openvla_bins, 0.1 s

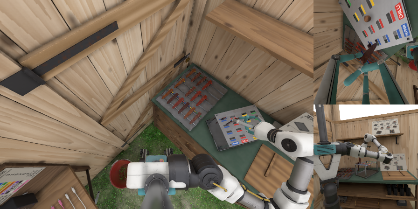R 458 92 755, -13 -17 98, -74 67 2, 44, tips 0 -19 200, -38 -22 122, -20 12 200. Base. Camera 1033, -1 -42 -91

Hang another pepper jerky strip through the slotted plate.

128 130 129 128 127 127 43 128 128 128 128 128 128 128 128 128 128 128 128
